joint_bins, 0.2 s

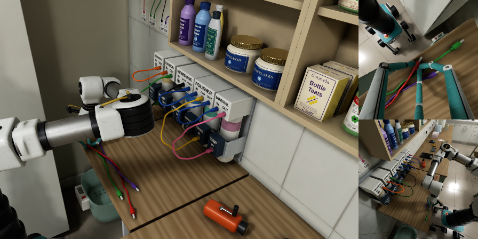R joints 106 23 -106 109 -79 68 -121, 394 67 11, -7 14 -99, 91 41 0, 7, tips 0 -15 198, 4 6 195, -4 7 196. Torso joints 288. Base. Camera 126 -899 780, 51 67 -54, 82 -57 8

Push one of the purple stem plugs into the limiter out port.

128 128 128 128 128 128 128 52 128 128 128 128 128 128 128 128 128 128 128 128 128
